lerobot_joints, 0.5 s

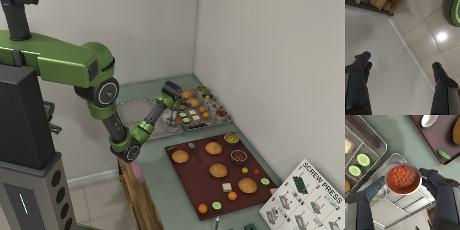R joints 25 11 112 14 -85 161, 533 -399 943, 0 0 -100, -100 4 0, 67, tips 0 -42 145, 12 42 147, -12 43 147. L joints 9 -9 101 -10 -108 -14, 414 293 734, 37 7 -93, -93 11 -36, 126, tips 0 75 145, 12 -74 147, -12 -74 147. Torso joints 631. Base. Camera -820 -727 2002, 78 20 -59, 26 -96 3
{"right_j1.pos": 24.6, "right_j2.pos": 11.3, "right_j3.pos": 111.7, "right_j4.pos": 14.1, "right_j5.pos": -85.3, "right_j6.pos": 161.4, "right_grip.pos": 53, "right_thumb_x.pos": 0.0, "right_thumb_y.pos": -41.6, "right_thumb_z.pos": 145.3, "right_index_x.pos": 11.5, "right_index_y.pos": 41.6, "right_index_z.pos": 146.9, "right_middle_x.pos": -11.5, "right_middle_y.pos": 42.7, "right_middle_z.pos": 146.8, "left_j1.pos": 8.9, "left_j2.pos": -9.3, "left_j3.pos": 100.8, "left_j4.pos": -10.3, "left_j5.pos": -108.3, "left_j6.pos": -13.8, "left_grip.pos": 100, "left_thumb_x.pos": 0.0, "left_thumb_y.pos": 75.2, "left_thumb_z.pos": 145.4, "left_index_x.pos": 11.5, "left_index_y.pos": -74.1, "left_index_z.pos": 146.5, "left_middle_x.pos": -11.5, "left_middle_y.pos": -74.1, "left_middle_z.pos": 146.5, "t1.pos": 630.6, "forward.pos": 0.0, "left.pos": 0.0, "turn_left.pos": 0.0}

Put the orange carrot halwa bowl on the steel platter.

{"right_j1.pos": 21.5, "right_j2.pos": 13.5, "right_j3.pos": 108.4, "right_j4.pos": 12.4, "right_j5.pos": -83.3, "right_j6.pos": 163.8, "right_grip.pos": 41, "right_thumb_x.pos": 0.0, "right_thumb_y.pos": -32.8, "right_thumb_z.pos": 144.6, "right_index_x.pos": 11.5, "right_index_y.pos": 33.7, "right_index_z.pos": 146.5, "right_middle_x.pos": -11.5, "right_middle_y.pos": 34.8, "right_middle_z.pos": 146.5, "left_j1.pos": 8.9, "left_j2.pos": -9.4, "left_j3.pos": 100.8, "left_j4.pos": -10.3, "left_j5.pos": -108.3, "left_j6.pos": -13.9, "left_grip.pos": 100, "left_thumb_x.pos": 0.0, "left_thumb_y.pos": 75.2, "left_thumb_z.pos": 145.4, "left_index_x.pos": 11.5, "left_index_y.pos": -74.1, "left_index_z.pos": 146.5, "left_middle_x.pos": -11.5, "left_middle_y.pos": -74.1, "left_middle_z.pos": 146.5, "t1.pos": 630.7, "forward.pos": 0.1, "left.pos": 0.0, "turn_left.pos": 0.0}
